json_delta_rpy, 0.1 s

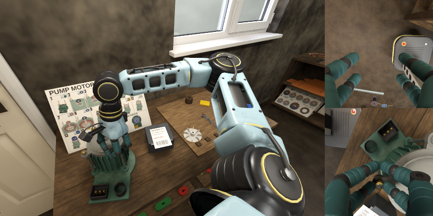R 403 -176 188, -2 17 -99, 99 13 0, 0, tips 18 -6 130, 19 9 130, -19 13 131, -19 -13 131. L 303 400 241, 0 0 -100, 0 -100 0, 56, tips 19 36 131, 19 -36 131, -19 -37 131, -19 36 131. Base. Head -49 37. Camera 108 -65 575, 52 -60 -61, -76 -65 0

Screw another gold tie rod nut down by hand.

{"right": {"position": {"x": 3.8, "y": -1.8, "z": 0.1}, "rotation": {"roll": -0.1, "pitch": -0.1, "yaw": -12.4}, "thumb": {"thumb_x": 0.0, "thumb_y": 4.9, "thumb_z": -2.4}, "index": {"index_x": 0.0, "index_y": -6.7, "index_z": -3.9}, "middle": {"middle_x": 0.0, "middle_y": -6.9, "middle_z": -3.3}, "ring": {"ring_x": 0.0, "ring_y": 7.0, "ring_z": -3.7}}}
